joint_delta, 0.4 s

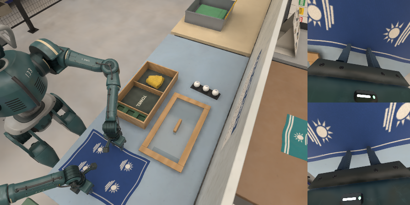R joints 79 33 -104 86 82 -70 -34, 487 -160 17, -1 -1 -100, 100 0 -1, 47. L joints 81 22 -107 81 85 -68 -30, 490 93 15, 0 -1 -100, -100 2 0, 46. Torso joints 410. Base. Camera 902 -195 1009, -31 52 -80, 87 49 -2

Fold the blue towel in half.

R494496495492499509497500 L493496498491499505495500 B500500500
